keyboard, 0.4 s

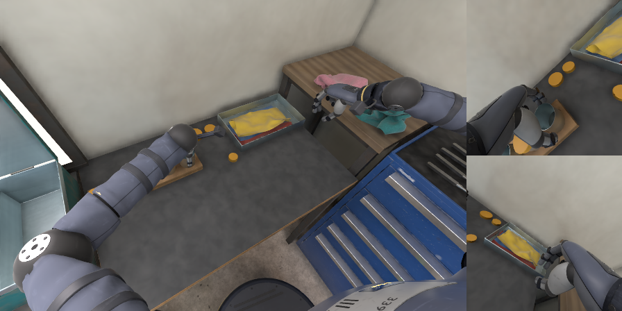R 311 452 521, -11 98 18, -50 -21 84, 23, tips 15 28 125, 24 66 126, 6 65 125, -10 40 66, -21 39 60. L -110 599 450, 2 100 1, 36 0 -93, 67, tips 15 -6 124, 24 -87 126, 6 -87 126, -10 -39 63, -21 -38 57. Base. Camera 665, 6 80 60, 100 -8 0

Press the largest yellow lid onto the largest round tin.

L> r12 ring 0 0 2 little 0 0 2
